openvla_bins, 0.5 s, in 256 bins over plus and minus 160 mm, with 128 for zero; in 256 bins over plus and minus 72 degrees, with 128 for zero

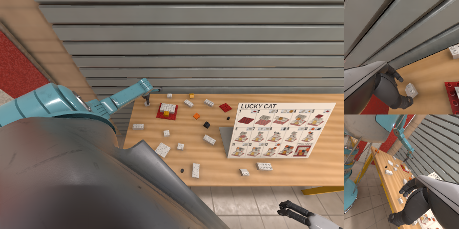R 371 335 384, -10 49 86, -57 -74 36, 60, tips 15 10 125, 21 84 126, 4 85 125. L -176 -99 857, 0 62 78, 47 69 -55, 30, tips 15 -16 124, 15 -77 126, 7 -44 74. Base. Head 45 52. Camera 660, 0 -61 -79

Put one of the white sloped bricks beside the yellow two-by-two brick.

128 128 128 128 128 128 158 128 128 128 128 128 128 128 128 128 128 138 140 128 128 128 77 128 128 128 128 128 128 128 128 128 128 128 128 128 128
